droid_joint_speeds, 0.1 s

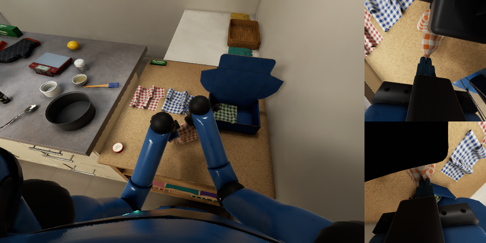R joints -28 19 105 -5 -105 -100, 535 7 162, 32 7 -95, 75 58 30, 2. L joints -20 2 127 -6 -107 -37, 467 101 162, 38 -3 -92, -75 -59 -29, 2. Torso joints 697. Base. Head 7 56. Camera 101 8 810, 55 7 -83, 12 -99 0

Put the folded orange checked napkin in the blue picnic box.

[0.16, -0.20, 0.30, -0.03, 0.08, 0.36, 1.00, -0.17, 0.11, -0.10, -0.11, 0.07, -0.36, 1.00, 0.000, 0.000, 0.000, 0.00, 0.00, 0.00]
